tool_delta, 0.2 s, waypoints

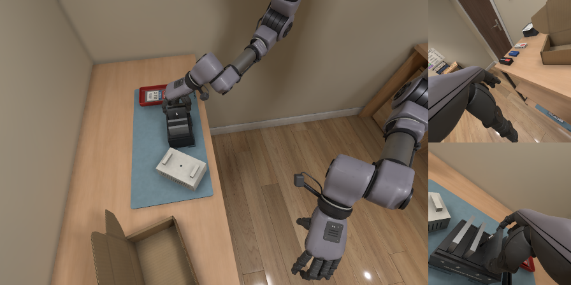R -143 628 534, -11 99 1, -99 -11 -5, 43, tips 15 8 124, 24 86 126, 5 45 63, -12 42 56, -28 39 51. L 212 586 62, -9 99 -5, 23 7 97, 96, tips 15 12 123, 26 -105 124, 5 -106 125, -16 -106 122, -40 -102 103. Base. Camera 749, 0 85 53, 100 0 0

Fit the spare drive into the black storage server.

R500499505500500500485t504530495i498472495m500500500r500500500l500500500 B500500500
